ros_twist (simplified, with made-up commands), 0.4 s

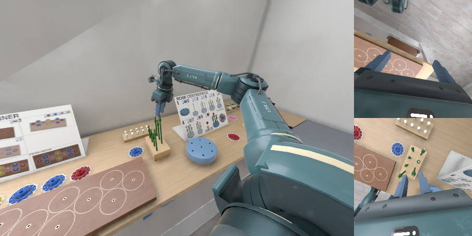R 541 -356 258, 24 10 -97, 38 -93 0, 28. L 338 331 235, 0 0 -100, 0 100 0, 110. Base. Head -43 30. Camera 96 -62 523, 64 -59 -50, -68 -73 0

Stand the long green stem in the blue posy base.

right_twist: {linear: {x: 0.000, y: -0.001, z: -0.056}, angular: {x: 0.00, y: 0.00, z: 0.00}}
right_gripper: {position: 0.028}
left_twist: {linear: {x: 0.000, y: 0.000, z: 0.000}, angular: {x: 0.00, y: 0.00, z: 0.00}}
left_gripper: {position: 0.110}
cmd_vel: {linear: {x: 0.000, y: 0.000}, angular: {z: 0.000}}
head: {pan: 0.00, tilt: 0.00}
